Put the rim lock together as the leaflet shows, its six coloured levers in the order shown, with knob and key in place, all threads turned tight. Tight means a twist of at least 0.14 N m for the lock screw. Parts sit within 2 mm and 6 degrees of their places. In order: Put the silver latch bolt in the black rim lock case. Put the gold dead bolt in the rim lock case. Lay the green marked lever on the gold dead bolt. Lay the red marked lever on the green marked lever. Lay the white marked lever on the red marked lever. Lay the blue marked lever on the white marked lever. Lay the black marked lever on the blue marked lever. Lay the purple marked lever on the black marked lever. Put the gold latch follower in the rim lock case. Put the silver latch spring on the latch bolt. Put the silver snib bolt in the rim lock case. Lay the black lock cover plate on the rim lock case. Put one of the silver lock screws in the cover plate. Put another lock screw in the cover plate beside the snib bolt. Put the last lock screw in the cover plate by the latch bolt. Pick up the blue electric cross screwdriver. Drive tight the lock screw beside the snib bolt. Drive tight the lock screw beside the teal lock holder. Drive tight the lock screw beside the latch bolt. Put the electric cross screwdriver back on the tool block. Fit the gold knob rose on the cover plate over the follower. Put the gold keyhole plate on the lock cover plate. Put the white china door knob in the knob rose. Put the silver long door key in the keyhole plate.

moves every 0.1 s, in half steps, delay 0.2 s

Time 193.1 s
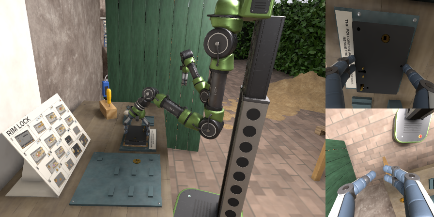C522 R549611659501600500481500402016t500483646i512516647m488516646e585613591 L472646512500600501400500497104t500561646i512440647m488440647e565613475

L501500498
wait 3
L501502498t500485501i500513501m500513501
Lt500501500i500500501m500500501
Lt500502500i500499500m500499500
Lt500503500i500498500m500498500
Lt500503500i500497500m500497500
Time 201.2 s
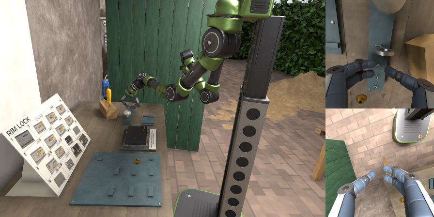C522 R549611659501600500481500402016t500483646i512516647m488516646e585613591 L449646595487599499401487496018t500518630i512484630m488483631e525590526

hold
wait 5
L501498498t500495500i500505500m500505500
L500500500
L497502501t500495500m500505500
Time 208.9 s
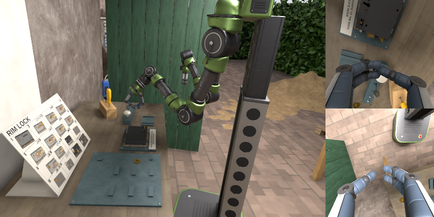C522 R549611659501600500481500402016t500483646i512516647m488516646e585613591 L465625542486599496406486469000t500506629i512495631m488495630e545610493

L544498373498480499500
L544500373498480499500
L541500375497482501500
L539504382497482501500
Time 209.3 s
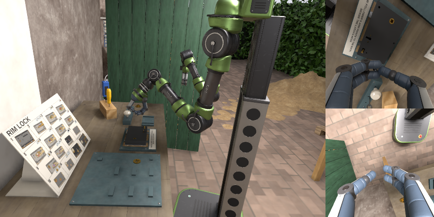C522 R549611659501600500481500402016t500483646i512516647m488516646e585613591 L472625520487599495410486458000t500506629i512495631m488495630e556613481

L535510394497484501500
L529522421500488500500
L518536449
L510548476
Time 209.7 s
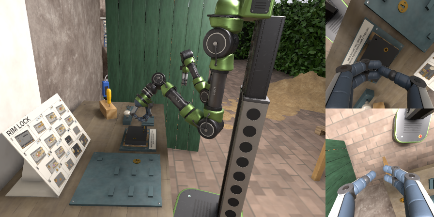C522 R549611659501600500481500402016t500483646i512516647m488516646e585613591 L478627500487599493415485450000t500506629i512495631m488495630e568613473

L505556491
L503556497
L503554499
L503542499
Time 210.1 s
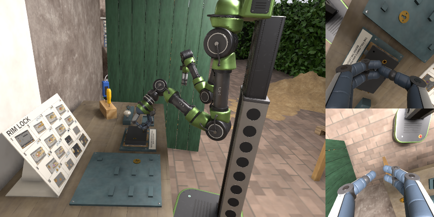C522 R549611659501600500481500402016t500483646i512516647m488516646e585613591 L480635496487599493416486448000t500506629i512495631m488495630e573612470

L503532499
hold
hold
hold
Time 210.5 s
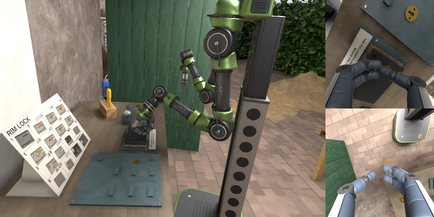C522 R549611659501600500481500402016t500483646i512516647m488516646e585613591 L480642496487599493416486448000t500506629i512495631m488495630e575612469

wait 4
L501500498
hold
hold
hold
L503500497
L506500495500498500500
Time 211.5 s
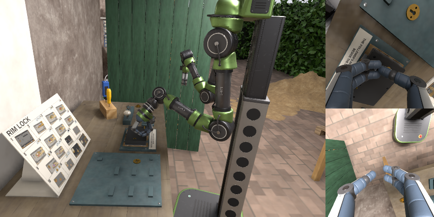C522 R549611659501600500481500402016t500483646i512516647m488516646e585613591 L480643496487599493416486448000t500506629i512495631m488495630e575612469

L507502492
L508504488
L510506487498500499500
L511506485
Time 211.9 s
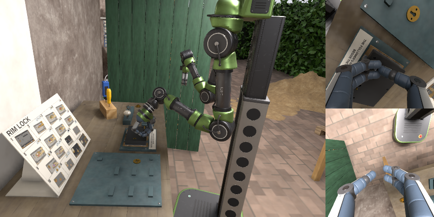C522 R549611659501600500481500402016t500483646i512516647m488516646e585613591 L480643495487599493416486447000t500506629i512495631m488495630e576612469

L508506488
L507506492
L504508495
L503508497
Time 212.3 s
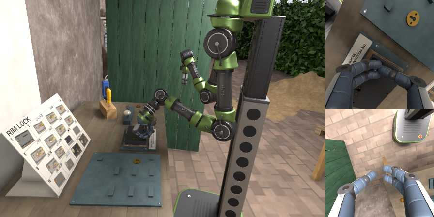C522 R549611659501600500481500402016t500483646i512516647m488516646e585613591 L482644493488599492416485448000t500506629i512495631m488495630e578611468

L503506499
L503506499
hold
hold
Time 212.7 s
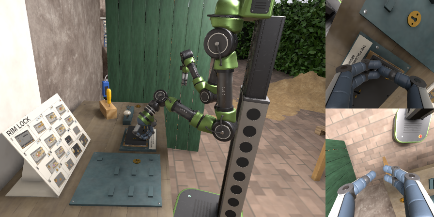C522 R549611659501600500481500402016t500483646i512516647m488516646e585613591 L482646493488599492416485448000t500506629i512495631m488495630e579611468

hold
hold
L500500500
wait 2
L503500499
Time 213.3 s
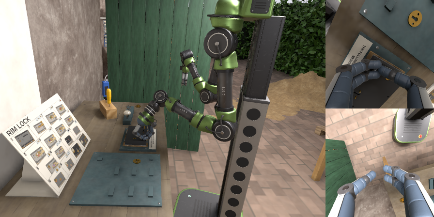C522 R549611659501600500481500402016t500483646i512516647m488516646e585613591 L482646493488599492416485448000t500506629i512495631m488495630e579611468

hold
hold
hold
L503502499
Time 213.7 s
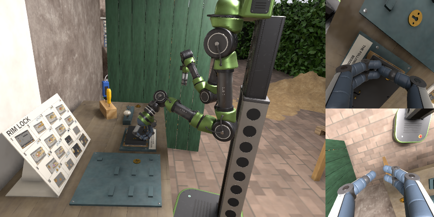C522 R549611659501600500481500402016t500483646i512516647m488516646e585613591 L482646493488599492416485448000t500506629i512495631m488495630e579611468

L503504499
hold
hold
hold
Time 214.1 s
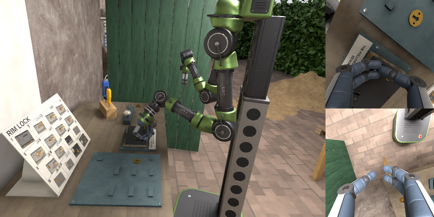C522 R549611659501600500481500402016t500483646i512516647m488516646e585613591 L482647493488599492416485448000t500506629i512495631m488495630e579611468

hold
L500500500
L498500499
hold
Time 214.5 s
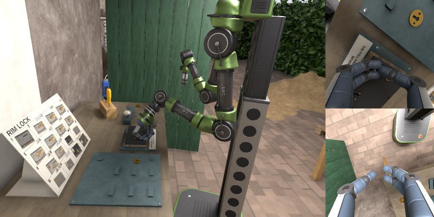C522 R549611659501600500481500402016t500483646i512516647m488516646e585613591 L482647493488599492416485448000t500506629i512495631m488495630e579611468

L499500496
hold
L504500495
L506500495
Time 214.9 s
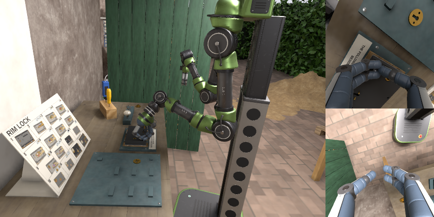C522 R549611659501600500481500402016t500483646i512516647m488516646e585613591 L481647493488599492416485448000t500506629i512495631m488495630e579611468

L507500498
L506500500
L506500502
L503500503
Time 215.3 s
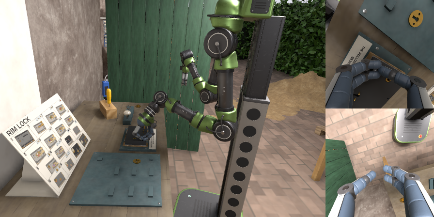C522 R549611659501600500481500402016t500483646i512516647m488516646e585613591 L482647492488599492416485448000t500506629i512495631m488495630e579611467

L501500504
L499500504
L497500501
L496498499
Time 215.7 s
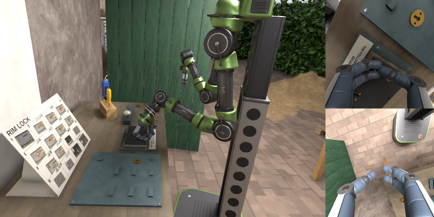C522 R549611659501600500481500402016t500483646i512516647m488516646e585613591 L482647493488599492416485448000t500506629i512495631m488495630e579611467

L497498497
L497498495
hold
L503500497
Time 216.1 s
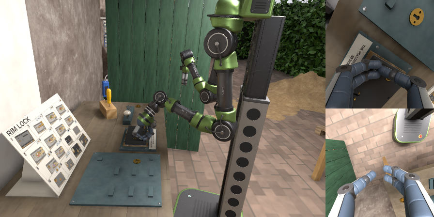C522 R549611659501600500481500402016t500483646i512516647m488516646e585613591 L481647493488599492416485448000t500506629i512495631m488495630e578611468

L507500498
hold
L504500499
hold
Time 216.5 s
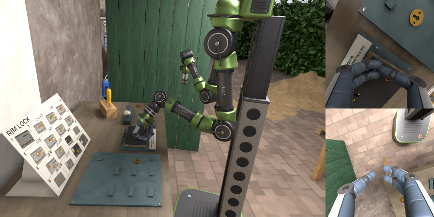C522 R549611659501600500481500402016t500483646i512516647m488516646e585613591 L482647493488599492416485448000t500506629i512495631m488495630e579611468

hold
hold
L503502499
L503504499
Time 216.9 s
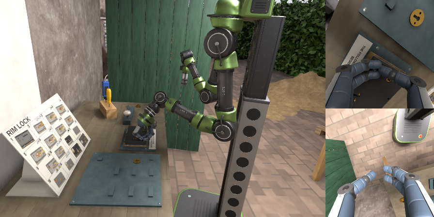C522 R549611659501600500481500402016t500483646i512516647m488516646e585613591 L482647493488599492416485448000t500506629i512495631m488495630e579611468

hold
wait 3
L501492498t500498499i500501499m500502499
L501482498t500492495i500506497m500506497
L500462500t500487489i500511493m500511493
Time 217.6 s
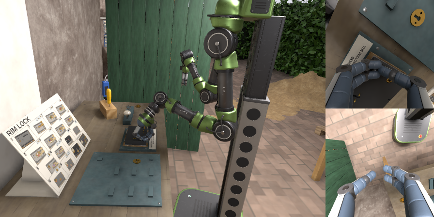C522 R549611659501600500481500402016t500483646i512516647m488516646e585613591 L482648493488599492416485448000t500506629i512495630m488495630e579611467

L502446501t500490492i500508495m500508495
L501434503t500496497i500504498m500504498
L500432508500502500500t500498500i500502500m500502500
L492442527500508500500t500503501i500497501m500497501
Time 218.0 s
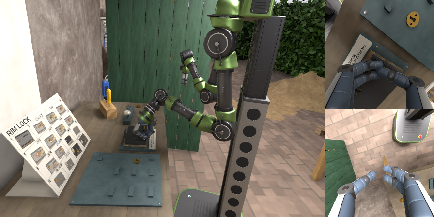C522 R549611659501600500481500402016t500483646i512516647m488516646e585613591 L482641493488599492416485448000t500502626i512498628m488498628e577612468

L486456550500514500500t500510502i500490501m500490502
L478472579501520498500t500515502i500486501m500486501
L471486600501526498500
L466496615501530498500
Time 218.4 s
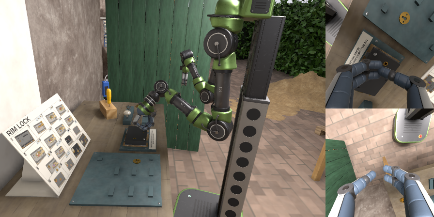C522 R549611659501600500481500402016t500483646i512516647m488516646e585613591 L480632498487599493413485452000t500508628i512492630m488492630e570613471

L465498619501534498500
L464498621503534499500m500499500
L464498621503534499500
L464498621503532499500
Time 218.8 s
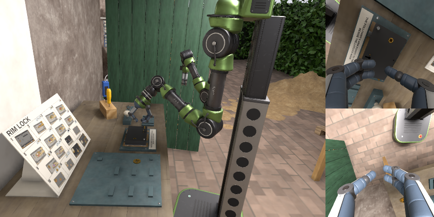C522 R549611659501600500481500402016t500483646i512516647m488516646e585613591 L474631518487599495406486468018t500518629i512483631m488483630e559613479

L466498621503532499500
L465498619502532501500
L465498619502534501500
L465498619502534501500
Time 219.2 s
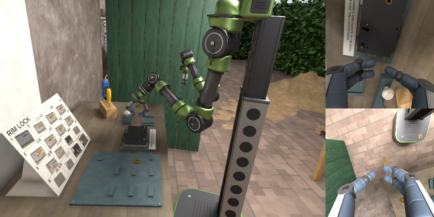C522 R549611659501600500481500402016t500483646i512516647m488516646e585613591 L468631539488599498402488487019t500518629i512483631m488483630e548611489

L465498619502534501500
L465498619502532501500
L465498619502532501500
L465498619502532501500
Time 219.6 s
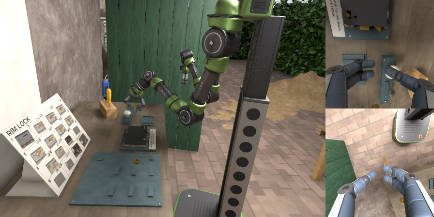C522 R549611659501600500481500402016t500483646i512516647m488516646e585613591 L461631560488599500401488507019t500518629i512483631m488483630e540607501

L465498619501534503500
L465498619503534503500
L466500617503532503500
L468504609504530501500
